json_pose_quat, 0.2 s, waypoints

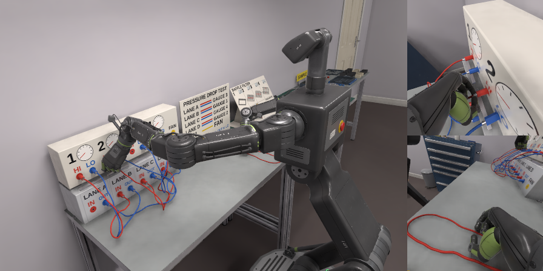R 400 -161 11, -45 3 -89, 6 100 0, 4, tips 17 33 107, 18 61 108, 6 43 74, -10 40 66, -22 39 59. L 617 515 172, 47 -22 -85, 1 -97 26, 0, tips 17 -40 105, 19 -55 108, 7 -45 62, -10 -43 56, -22 -42 51. Base. Camera -333 972 738, 62 -66 -42, -74 -66 -6
{"right": {"position": [0.400, -0.161, 0.011], "rotation": [0.234, -0.031, -0.972, -0.007], "gripper": 0.004, "thumb": [0.017, 0.033, 0.107], "index": [0.018, 0.061, 0.108], "middle": [0.006, 0.043, 0.074], "ring": [-0.010, 0.040, 0.066], "little": [-0.022, 0.039, 0.059]}, "left": {"position": [0.617, 0.515, 0.172], "rotation": [0.124, 0.962, 0.037, 0.239], "gripper": 0.000, "thumb": [0.017, -0.040, 0.105], "index": [0.019, -0.055, 0.108], "middle": [0.007, -0.045, 0.062], "ring": [-0.010, -0.043, 0.056], "little": [-0.022, -0.042, 0.051]}, "base": [0.000, 0.000, 0.000]}

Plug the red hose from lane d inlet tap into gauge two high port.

{"right": {"position": [0.400, -0.156, 0.002], "middle": [0.006, 0.043, 0.075], "little": [-0.021, 0.039, 0.059]}, "left": {"position": [0.615, 0.515, 0.173], "rotation": [0.124, 0.962, 0.037, 0.240], "thumb": [0.019, -0.050, 0.099], "index": [0.022, -0.043, 0.100], "ring": [-0.010, -0.043, 0.055]}, "base": [0.000, 0.000, -0.001]}
